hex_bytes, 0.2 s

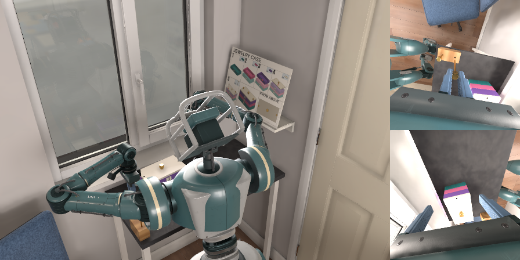R -38 985 1570, -22 96 -16, 58 0 -81, 110. L -295 1019 1169, -1 100 -1, -54 0 84, 15. Base. Camera 1240, -1 52 85, 100 2 0

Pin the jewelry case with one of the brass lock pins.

8008017E48008008000028018007E5800800800FFB800800800
